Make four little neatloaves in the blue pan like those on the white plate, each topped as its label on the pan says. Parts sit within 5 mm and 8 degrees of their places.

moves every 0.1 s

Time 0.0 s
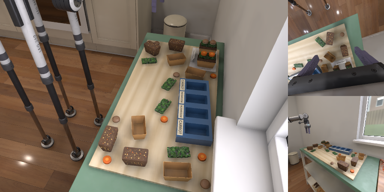C546 R517624522500600500536500593110e454589581

hold
B501498502
B503494506
B506487511
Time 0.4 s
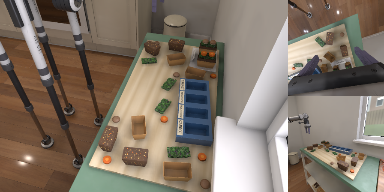C546 R517624523500600500535500594110e454589581

B509480517
B511475522
B514470527
B516466531
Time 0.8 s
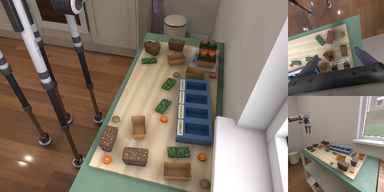C546 R518623521500600500530500596110e451589575

B518463534
B519461535
B520460536
B519460536
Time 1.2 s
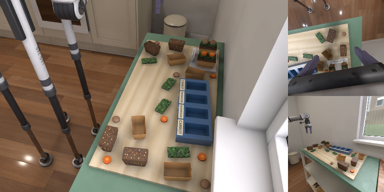C546 R519623519500600500518500598110e446589566

B519461536
B518463534
B516466531
B514469527
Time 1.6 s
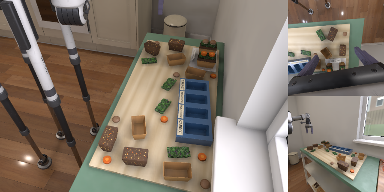C546 R520624518500600500508500600110e443589557

B512474523
B510480519
B507486513
B503492507
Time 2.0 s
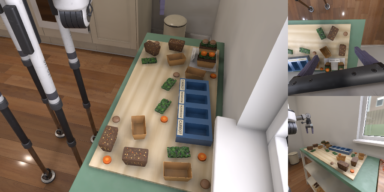C546 R521624517500600500503500600110e442589551

hold
hold
hold
hold
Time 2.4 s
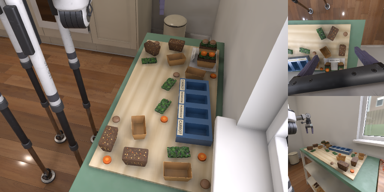C546 R521624517500600500503500600110e441589551

hold
hold
hold
R511500488500498500460e510482495
R522501474500496500460e522475492
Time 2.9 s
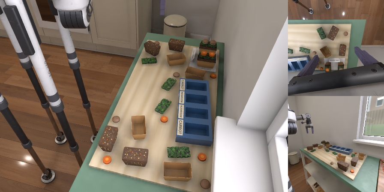C546 R522624515500600500502500600110e443586550

R529507465500495500460
R532515463500494500500
R530527466500493499460
R525537472500493499500
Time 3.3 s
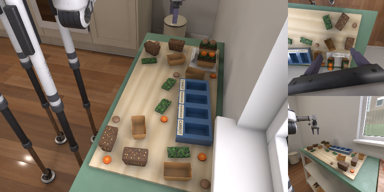C546 R534628502499600500494500600085e459583546

R518546479500494500500
R512551486500494500500
R508553491500493499500
R505552494500493499500
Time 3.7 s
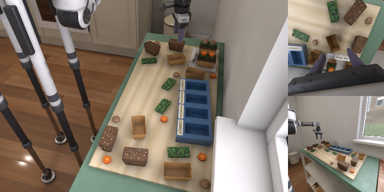C546 R541651493500600500483499599066e468592544

R502543497500495499500
R501531499500497500500
R500515500
R500504500
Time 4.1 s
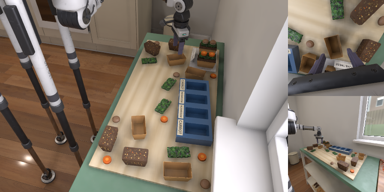C546 R542665492499600500478500597066e470598544

hold
hold
R499509497499499499500
R497518495
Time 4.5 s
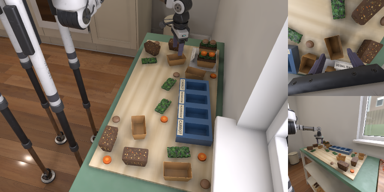C546 R542668491500600500477501597066e470599545

R497518496
R500512498
hold
R500501500
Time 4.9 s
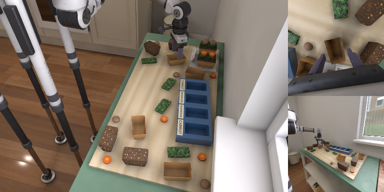C546 R541672491500600500477501597066e470602545

hold
hold
R499504500500500500497
R499508500501499500496
R499509500
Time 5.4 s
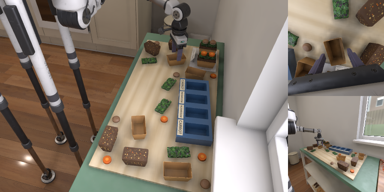C546 R541674491501600500476500597066e470603545

R500507500500500500500
R500504500
R500502500500500500497
hold
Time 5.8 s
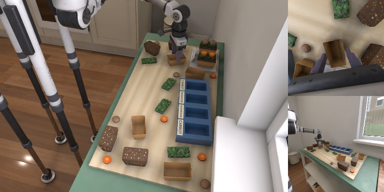C546 R541676491500600500476500597059e470604544

R500500499500500500497
hold
R500500500500500500497
hold
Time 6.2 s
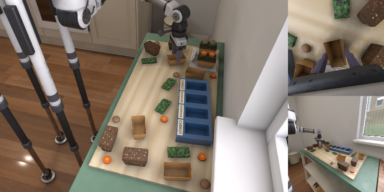C546 R541676491500600500476500597053e470604544

R500500500500500500497
hold
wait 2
R501485498500502500500
R502471493500504500500
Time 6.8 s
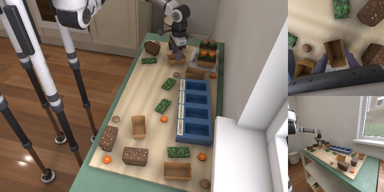C546 R541674490500600500477500597052e470603544

R506467481500507500500
R510470468500508500500
R513478459500508501500
R514486454500509501500
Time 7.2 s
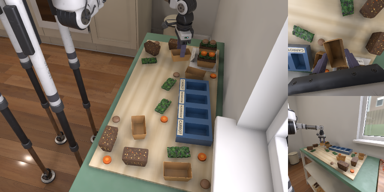C546 R545661478500600500488500599052e479596539

R515493452500509500500
R515497451500508500500
R515500452499508500500
R515502452499509500500
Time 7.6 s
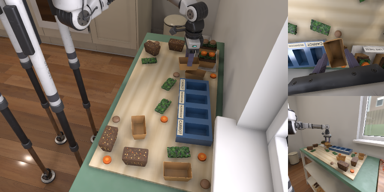C546 R552659457499600500501500600052e495595527

R515505452500509499500
R514507454500508499500
R511511465500507500500
R507512477500505500500
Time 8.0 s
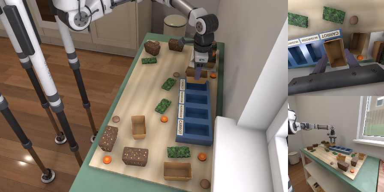C546 R558663439499600500513500599052e507597512

R503508489
R501503497
hold
hold
hold
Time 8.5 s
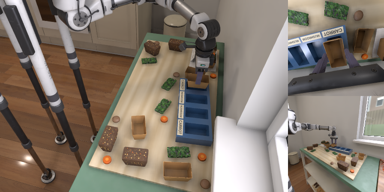C546 R558665436500600500515500599052e509599510

R501508501499500500500
R501517502
R501520502
R501517501
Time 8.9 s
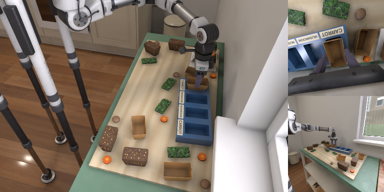C546 R559670436500600499515501599052e509602511

R500512500
R499508500500500500511
R500505500
R500503500
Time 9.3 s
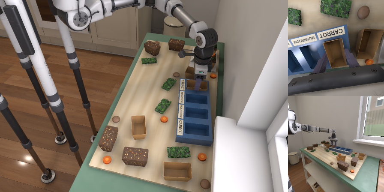C546 R559675436500600499515501599052e509604510

hold
hold
hold
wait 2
R500488502e498497503
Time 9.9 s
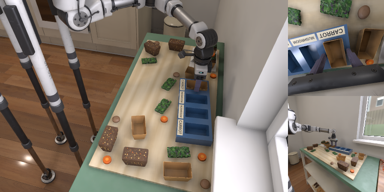C546 R559675436500600499515501599063e509604510

R501478506500502500503e496493506
R503482522500507500500
R504494537501511500500
R505501546501513500500
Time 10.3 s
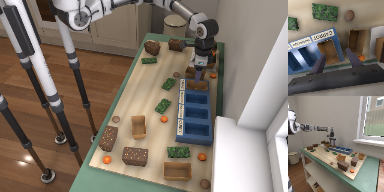C546 R560668445500600500524500597065e505601516

R505504544500514500500
R504508534500512500500
R503512521501508500500
R502509509501504500500
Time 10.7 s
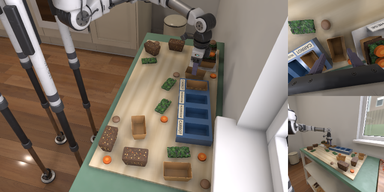C546 R561672460500600500540500591066e499602523

R501503503
hold
hold
R499504500500500500497
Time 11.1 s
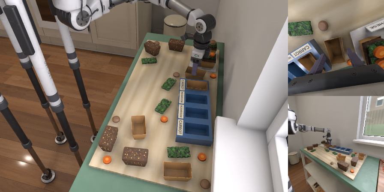C546 R562672461500600500541500591066e499603524

R499509500499500500496
R500509500
R500506500
R500504500500500500497
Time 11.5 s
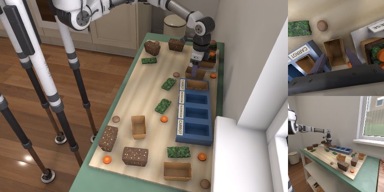C546 R561676461500600500541500591062e498604524

hold
R500501500500500500497
hold
R500500500500500500497
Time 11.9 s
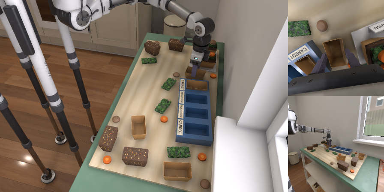C546 R561676461500600500541500591056e498605524

R500500500
R500500500500500500497
hold
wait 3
R499485498500498500500
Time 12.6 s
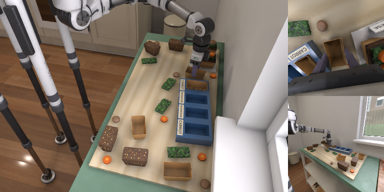C546 R561676461500600500541500591052e498605524

R499469495500496500500
R498461484500495500500
R496463471500494500500
R495473459501493500500
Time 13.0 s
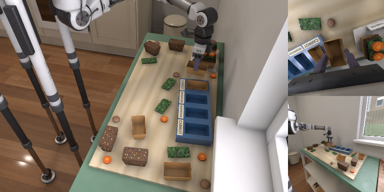C546 R561663456500600500536500593052e501597521

R494484452500492500500
R493494448500492500500
R494499448500493500500
R494506448500493500500
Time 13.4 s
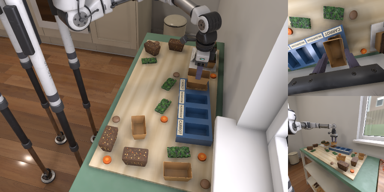C546 R558657432500600501524499597052e510594508

R494512452500493500500
R495517465500494500500
R497518480499496500500
R499512492499498500500
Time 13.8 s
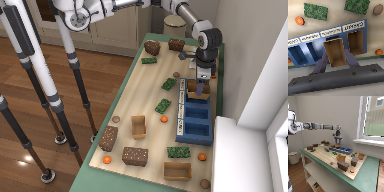C546 R556664417500600501515499599052e516597497

hold
R500500500
hold
R500502500
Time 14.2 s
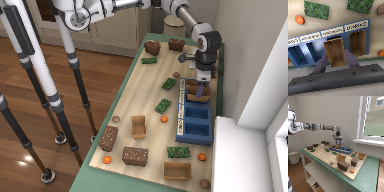C546 R556665416500600500514500599052e516598496

R500509500
R500516501
R500518501
R500516500
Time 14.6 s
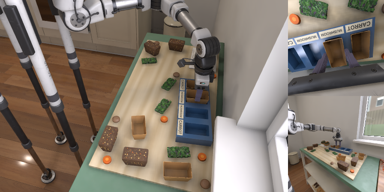C546 R556672417500600500515500599052e516601496

R501512500
R500508500500500500511
R500505500
R500503500
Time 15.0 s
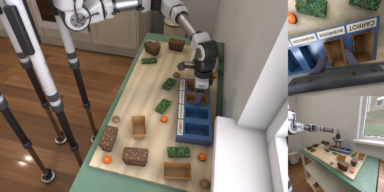C546 R556675417500600500515500599052e516603496

hold
R500501500
hold
hold
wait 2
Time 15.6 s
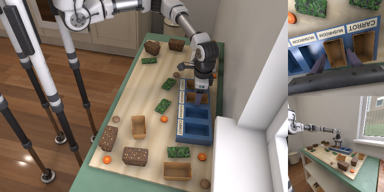C546 R556675417500600500515500599063e516603496

R498486499500502500500e499496502
R493475496500505500503e499492502
R478479488500513500500e500490499
R463490479500522500500e502493494
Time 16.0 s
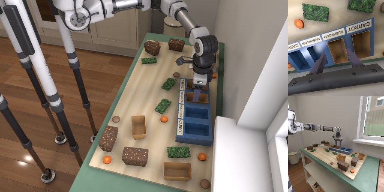C546 R554668415500600500520500598063e516600496

R457497475500527500500
R456498475500527500500
R456499475500527500500
R456500474500527501500
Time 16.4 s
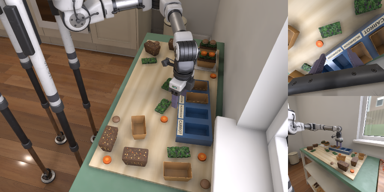C546 R533667403501600500560500580066e518599491

R456500475500527501500
R456501475500527500500
R456502475500527500500
R456503475500527500500
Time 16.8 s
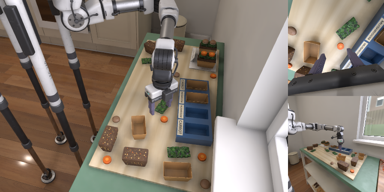C546 R514667392501600500587500549066e520599481

R457505475500527501500
R459508476500526501500
R468511482500521500500
R479513488500515500500
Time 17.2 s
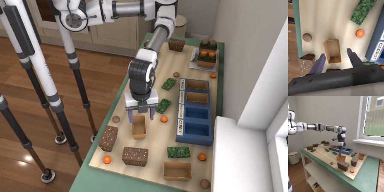C546 R497670382500600500599500514066e522600468

R490509495500508500500
hold
hold
hold
hold
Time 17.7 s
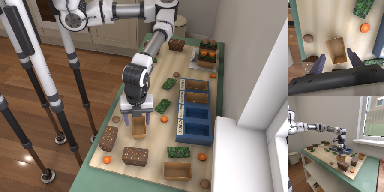C546 R495672381500600500600500507066e522601466

R503501500500499501500
R505502500500499501497
R503505500500499500500
R501507500e500508499
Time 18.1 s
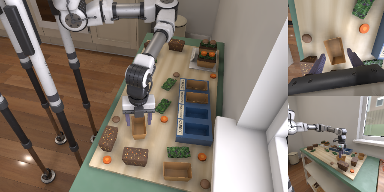C546 R496673381500600500600500508064e522602466

R500507500500500500497e500507500
R500505500
R500503500500500500497
R500502500
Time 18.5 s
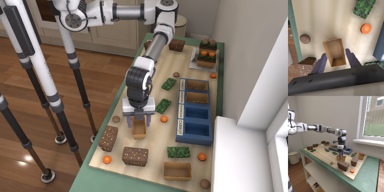C546 R496676381499600500600501508058e522604466

R500501500500500500497
hold
R500500500500500500497
hold
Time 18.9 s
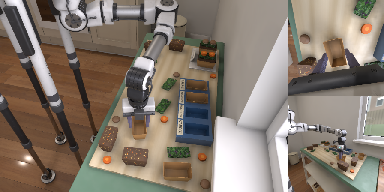C546 R496676381499600500600501508053e522604466

hold
hold
R502487501500495500500
R505473502500488500497
R515469504500481500496
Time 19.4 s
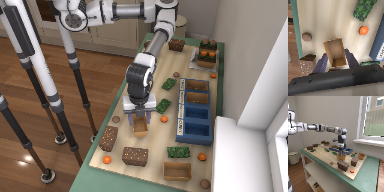C546 R497670382500600500599500516052e522601467

R527472507500477500508
R536478509500475500500
R540485510500475500500
R542492511500475500500
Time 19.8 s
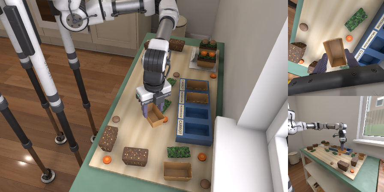C546 R511661385500600500587501550052e521596474

R543496512500475500500
R543498512500474499500
R543499511500474499500
R543501511500475500500
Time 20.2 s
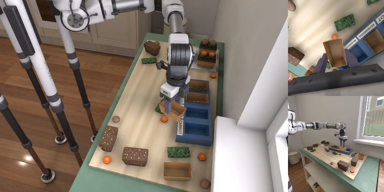C546 R527660390500600500565500576052e520595480

R543503511500475500500
R543505512500475499500
R541507511500476499500
R531510508500480500500
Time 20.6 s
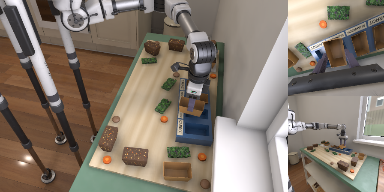C546 R548662395500600500528500596052e520596481

R520512505500486500500
R509508502500493499500
hold
hold
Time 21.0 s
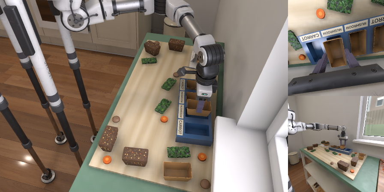C546 R553665397500600500515500599052e521598480

R500500500500500500500
R500501500
R500509500
R501516501e501512499
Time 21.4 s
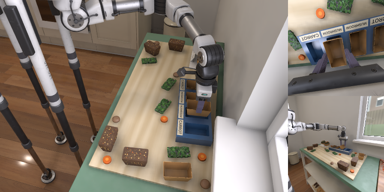C546 R553666397500600500515500599052e521599480

R501519501
R500517500
R500512500
R500508500500500500511
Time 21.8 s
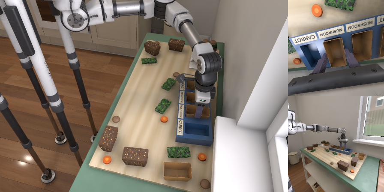C546 R553673397500600500515500599052e521603480

R500505500
R500503500
hold
R500501500
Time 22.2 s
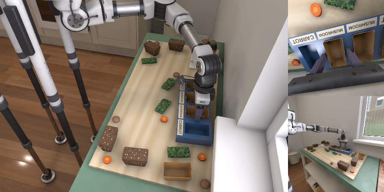C546 R553675397500600500515500599063e521604480

hold
R500500500
hold
hold
R500485499
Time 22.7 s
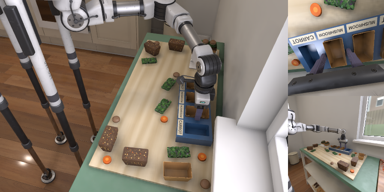C546 R553675397500600500515500599063e521604480

R498473495500499500503
R491474480
R484483465500499501500
R481490456500498501500
